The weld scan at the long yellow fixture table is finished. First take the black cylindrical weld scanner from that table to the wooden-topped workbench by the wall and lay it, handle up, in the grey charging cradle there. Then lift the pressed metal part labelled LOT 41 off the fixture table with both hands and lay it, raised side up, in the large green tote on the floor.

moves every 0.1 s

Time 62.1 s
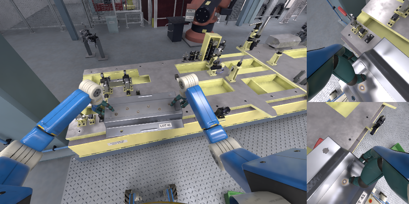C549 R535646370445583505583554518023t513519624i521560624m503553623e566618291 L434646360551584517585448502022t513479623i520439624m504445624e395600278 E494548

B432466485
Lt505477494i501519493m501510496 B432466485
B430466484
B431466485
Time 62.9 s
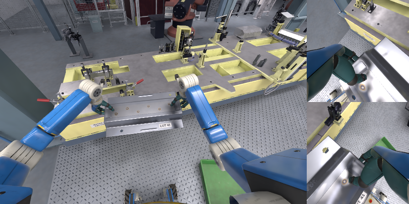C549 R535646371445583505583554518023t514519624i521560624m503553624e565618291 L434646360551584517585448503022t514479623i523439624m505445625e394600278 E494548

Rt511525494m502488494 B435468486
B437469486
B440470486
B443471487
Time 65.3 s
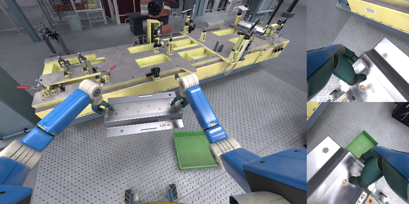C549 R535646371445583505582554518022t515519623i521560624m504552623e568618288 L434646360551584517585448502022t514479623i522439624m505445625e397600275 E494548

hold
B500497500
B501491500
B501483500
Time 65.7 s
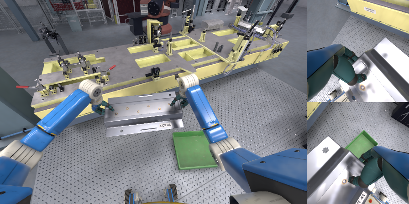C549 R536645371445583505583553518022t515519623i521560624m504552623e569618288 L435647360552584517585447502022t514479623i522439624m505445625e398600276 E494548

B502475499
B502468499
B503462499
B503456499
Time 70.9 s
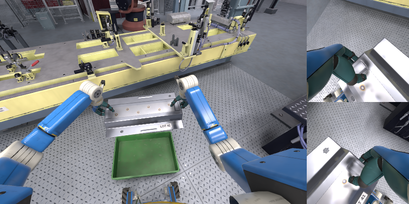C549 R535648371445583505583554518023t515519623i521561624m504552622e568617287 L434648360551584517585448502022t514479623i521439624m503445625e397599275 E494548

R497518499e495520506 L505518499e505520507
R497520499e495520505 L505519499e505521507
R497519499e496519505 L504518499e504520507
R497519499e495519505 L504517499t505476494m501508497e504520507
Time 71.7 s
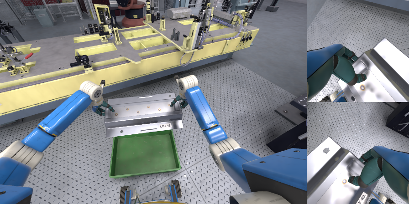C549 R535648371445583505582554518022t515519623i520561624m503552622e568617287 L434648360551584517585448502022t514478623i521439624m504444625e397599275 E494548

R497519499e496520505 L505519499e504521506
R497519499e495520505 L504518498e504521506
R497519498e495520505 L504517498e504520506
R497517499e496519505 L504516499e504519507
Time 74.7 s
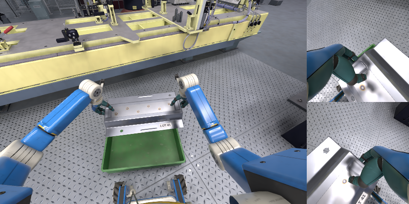C549 R535646371445583505583554518022t515519623i520561624m503552622e568618288 L434647360551584517585448502022t514478623i522439624m504445625e397600276 E494548

R497513500e496514505 L504511499e503514506
R497518500e496518505 L504516500t504477493e504518506
R497522499e496521504 L505521500e504521506
R497526499e495522503 L505525500e505523505
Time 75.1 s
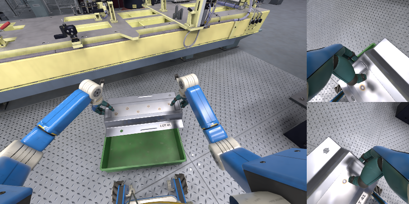C549 R535646371445583505582554518022t515519623i520561624m503552622e568618288 L434647360551584517585448502022t514478623i522439624m504445625e397600276 E494548

R497524499e495521503 L504523500e505522505
R497520500e495519504 L504519500e504520505
R497516500e496518505 L504515499e503519506
R497518500e496519505 L504517499e503520506
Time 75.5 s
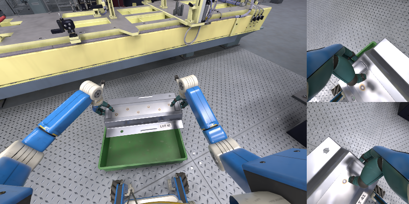C549 R535648371445583505582554518022t515519623i520561624m503552622e568618288 L434648360551584517585448502021t514478623i522439624m504445625e397600276 E494548

R497519499e496520505 L504518500e504521506
R497520499e496520504 L504519500e504521506
R497519499e496519505 L504518500e504520506
R497517500e496518505 L504516499e503519506
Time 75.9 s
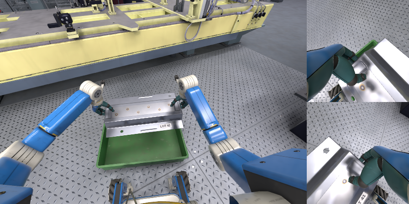C549 R535648371445583505582554518022t515519623i520561624m503552622e568618288 L434648360551584517585448502021t514478623i522439624m504445625e397600276 E494548

R497518500e496519505 L504517499e503519506
R497517500e496519505 L504516500e503519506
R497519500e496520505 L504518500e504520506
R497518500e496520505 L504517500e504520506
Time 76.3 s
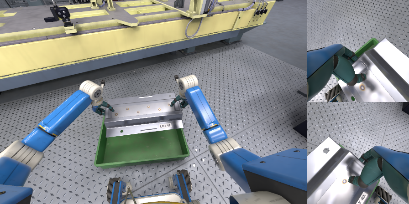C549 R535648371445583505582554518022t515519623i520561624m503552622e568618288 L434648360551584517585448502021t514478623i522439624m504445625e397600276 E494548

R497520500e496520505 L504519500t504478495m501511495e504521506
R497518500e496520505 L504517500e504520506
R497519500e496520505 L504518500e504521506
R497518500e496520505 L504517500e503520506
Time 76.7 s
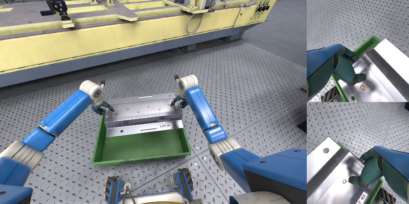C549 R535647371445583505582554518022t515519623i520561624m503552623e568618288 L434648360551584517585447502021t514478623i522439624m505445625e397600276 E494548

R497519500e496520505 L504518500e503521506
R497517500e496520505 L504516500e503520506
R497513500e496519506 L504512500e503518507
R497507500t509526493m501490496e496512506 L504506500e503512507
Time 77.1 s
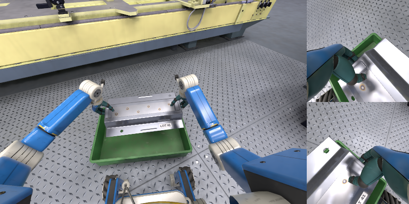C549 R535647371445583505582554518022t515519623i520561624m503552623e568618288 L434647360552584517585447502021t514478623i522439624m505445625e397600276 E494548

L504500500
hold
Rm502489494
hold
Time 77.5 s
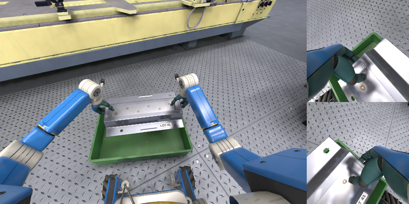C549 R535646371445583505583554518023t515519623i520561624m503552623e568618289 L434646360552584517585447502021t514478623i522439624m505445625e397600276 E494548

hold
hold
R493512493498503494500 L500511496498500504500
R489527487495503494500 L496526492495501504500
R487537484493503494500 L494537489493501504500
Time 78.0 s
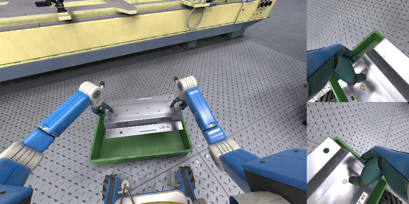C549 R534649370445583504583554516022t515519623i520561624m503552623e567619287 L433650359552584516585447503021t514478623i522439624m505445625e397601275 E494548

R488536486494503494500 L495536490493501504500
R489535487495503494500 L496534492494501504500
R490535489496503494500 L498534493495501504500
R492532494497502494500e498499503 L500533496
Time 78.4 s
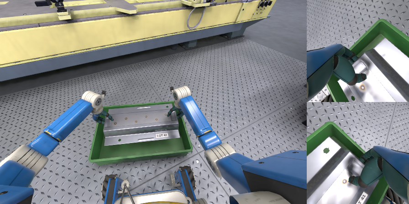C549 R531666363446584497583554510022t515519623i520560624m503552623e564622284 L430667355553585506584447507021t514478623i522439624m505445625e400605274 E494548

R494532496e501497506 L501532498499500504500
R496532499500502494500e498497505 L504531500
R496532500 L504530501
R497531500 L504530501
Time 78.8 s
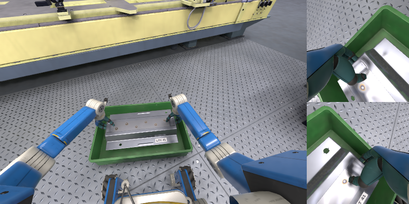C549 R530679362446584495584554508022t515519623i520561624m503552623e564621284 L429679354553584504584446508021t514478623i522439624m505445625e404608274 E494548

R497529501 L504528501
R497526501 L504525501
R496522501 L504522502
R496518501 L504518502
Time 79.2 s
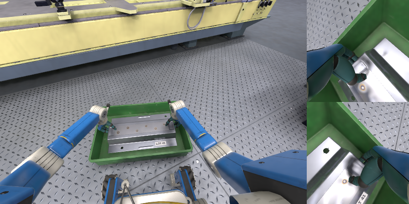C549 R530692362446584495584554508022t515519623i520560624m503552623e562621284 L429693354553584504584446508021t514478623i522439624m505445625e410610275 E494548

R497515501t508526493i500487496m502489495 L504514502
R496512501 L504511502
R496509501 L504508502
R496508501 L504508502
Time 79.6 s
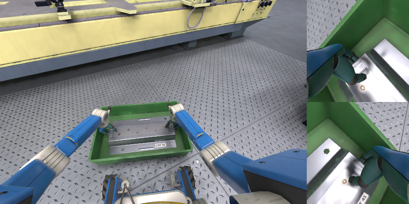C549 R530699362446584495584554508023t515519623i521561624m503552623e560621285 L429699354553585505584447508020t514478623i522439624m505446625e413611277 E494548

R496507502 L504507502
R496504502i499484495 L504505502
L505505501t504477494m500507497
hold
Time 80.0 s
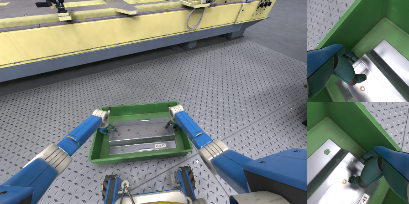C548 R530701363446584496584554507023t515519623i521562625m503552623e559620287 L428700355553584505584447508019t514479623i521441624m505448624e414611278 E494548

hold
R495500501501500493500t504514498i500492498m501495498 L505504500500501506500t502488498i499508498m500503499
R495500501501500492500t500501500i500499500m500499500 Lt500501500i500501500m500501500
R495500501501501492500t500498500i500502500m500502500 L506504501500501507500t500502500i500498500m500498500
R495499500501501492500t500496500i500503500m500503499 L506503500500500507500t500504500i500497499m500496499e505498506
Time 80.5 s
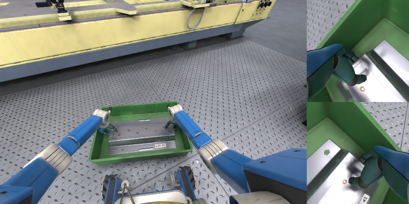C548 R530701363448585496585552507028t513517623i521565625m503555624e558620287 L428700355551586505586449507024t513481623i521438625m505446625e415611279 E494548

R496499500501500492500t502491500i500509499m500516499 L506502500499500507500t501508500i500490500m500483499e504498506
R497498500501499492500t502480500i500523499m499530500 L504501500499500507500t502520500i500475500m500469500e504498505
R498498500501500492500t502469498i500538497m499549498 L503500500500500507500t503533498i500459499m500459500
R499497500501500493500t501478499i500528499m501532501 L501499500500500506500t503531496i500474501m499471501
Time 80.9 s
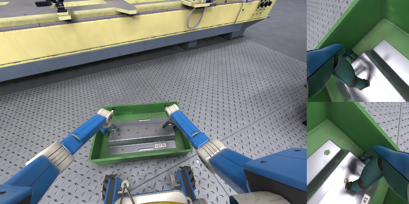C549 R529700363456590497589544508075t515497624i521589625m502586625e556620288 L430700355544590504589456508072t515501624i521413625m505416625e416611280 E494548

R499497500500500494500t500494500i500512499m502515500 L501498500500500506500t501512499m499484500
R499497500500500495500t499505502i500499501 L500497500499500505500t500494502i500500501
R499497500501500495500t499506502 L501496500499500505500
R500496500501500495500t500504501i500498501 L501495500500500505500t499492502
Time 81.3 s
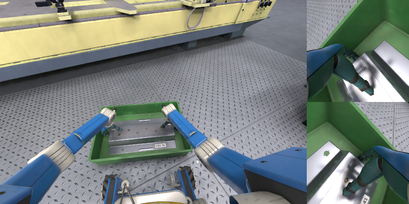C549 R529699363463593497592537508095t515491624i521601625m504601625e555619288 L430699355538593503592462508095t516510624i521400626m504400625e417610281 E494548

R500492500500500496500 L501491500500501504500
R500486500t500501500 L500486500
R500481499500500499500 L500481500500500502500t500499500
R500478499500500499500 L500478500
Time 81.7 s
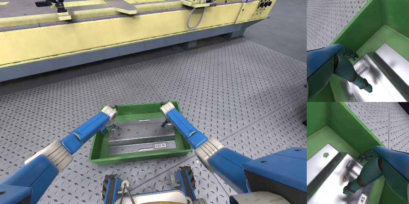C549 R529694363466594498594534508092t515494624i521600625m504601625e555620288 L430694355534594503594466508091t515506625i521400626m504400625e415610280 E494548

R500475500501500499500e510500499 L501474500
R500471500501500501500e516498501 L499471499501500499500
R501464499502499503500e522499500 L500464499503500498500
R501457499504499505500e523500497 L499457499505499496500
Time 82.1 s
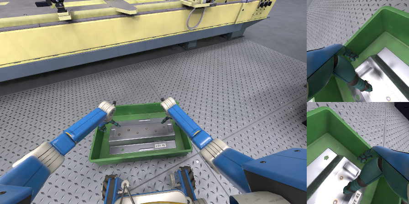C549 R529682363466594499593534509092t515494624i521600625m504601625e561620287 L430682354534594505594466507091t515506624i521400626m504400625e408608278 E494548

R501452499505499506500 L500451499506499495500
R501449499506498507500 L499448499507500494500
R501448499506498508500 L499448498507500494500e476488490
R501451499505498507500 L499451499506500494500
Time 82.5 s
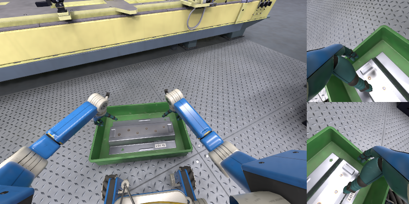C549 R529662363457590506590542514092t515494624i521600625m504601625e569621285 L430662355541590514591458504091t515506624i521400626m504400625e398604273 E494548

R501468499503499505500 L500469499504500496500
L501488500
hold
hold
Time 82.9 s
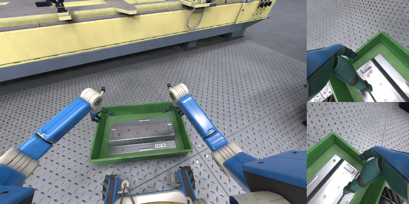C549 R529653363453588508588545516092t515494624i521600625m504601625e570620284 L430654355544588518589455503091t515506624i521400626m504400625e395602272 E494548

hold
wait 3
R499500500
hold
hold
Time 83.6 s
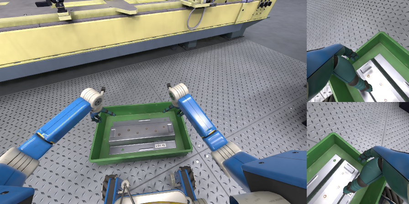C549 R529653363453588508588545516092t515494624i521600625m504601625e570620285 L430654355544588517589455503091t515506624i521400626m504400625e395602272 E494548

R501501500
hold
hold
hold
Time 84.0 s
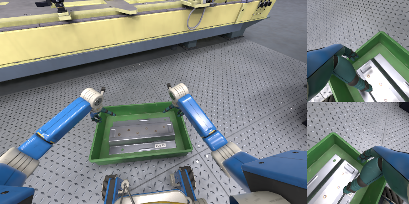C549 R529653363453588508588545516092t515494624i521600625m504601625e570620285 L430654355544588517589455503091t515506624i521400626m504400625e395602272 E494548

hold
hold
hold
hold
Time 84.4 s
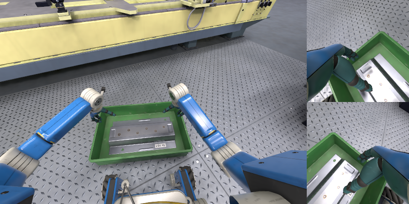C549 R529653363453588508588545516092t515494624i521600625m504601625e570620285 L430654355544588517589455503091t515506624i521400626m504400625e395602272 E494548

done
